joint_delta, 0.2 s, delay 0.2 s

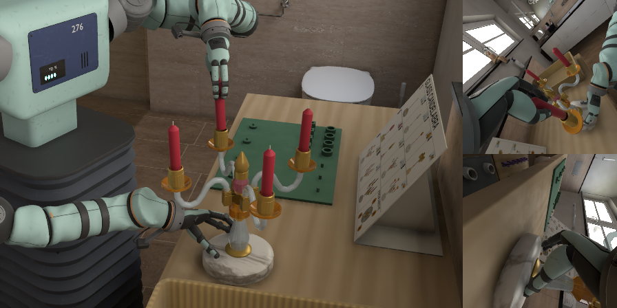R joints 40 29 -69 94 4 -26 -4, 469 36 36, 80 14 -59, -12 99 8, 78, tips 3 -5 103, 13 87 104, 3 84 106. L joints 49 66 -26 141 89 -83 59, 390 128 330, 19 -14 -97, -70 67 -24, 12, tips 13 -26 104, 20 -50 105, 5 -52 105. Torso joints 290. Base. Camera 1036 -834 818, -47 74 -48, 84 55 2

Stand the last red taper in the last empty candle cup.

R501497497488501503500496t510502502i505496502m500500500 L517504487493522488505488t502486495i499506498m499508497 B500500500
